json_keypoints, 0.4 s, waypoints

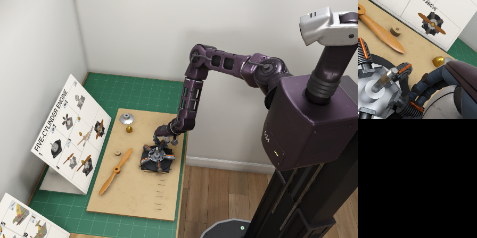R 350 -387 64, -1 1 -100, 76 -65 -2, 19, tips 13 22 105, 20 53 105, 6 54 105, -8 36 47, -18 35 43. Base. Camera 549 476 1179, -20 -65 -73, -97 24 5
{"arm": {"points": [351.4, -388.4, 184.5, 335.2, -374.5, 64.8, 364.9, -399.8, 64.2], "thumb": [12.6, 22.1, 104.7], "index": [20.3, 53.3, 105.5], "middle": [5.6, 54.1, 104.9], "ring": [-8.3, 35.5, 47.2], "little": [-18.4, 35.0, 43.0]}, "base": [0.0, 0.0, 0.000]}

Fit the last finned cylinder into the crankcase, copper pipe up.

{"arm": {"points": [350.4, -388.4, 174.2, 339.8, -379.3, 54.4, 358.2, -394.9, 54.0], "thumb": [14.6, 39.3, 100.0], "index": [18.7, 43.4, 102.3], "middle": [4.9, 46.7, 102.6], "ring": [-8.4, 34.8, 47.7], "little": [-18.1, 35.1, 42.9]}, "base": [-0.1, 0.0, 0.000]}
